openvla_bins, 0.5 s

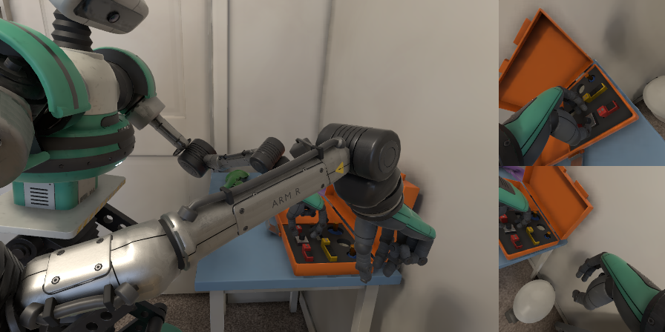R 185 151 404, -3 95 31, 86 -13 49, 24, tips 15 27 124, 24 66 125, 7 66 125, -10 41 66, -22 39 60. L 133 159 668, -6 90 44, -99 -1 -11, 28, tips 16 -27 123, 23 -69 125, 7 -70 124, -10 -40 66, -21 -39 59. Base. Camera 1175, 3 -95 -31

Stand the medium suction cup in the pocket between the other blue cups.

128 128 128 128 128 128 63 128 128 128 128 128 128 128 128 128 128 128 128 128 128 128 123 88 151 126 124 124 79 128 128 128 128 129 128 128 129 128 129 128 128 128 128 129 128 128 128
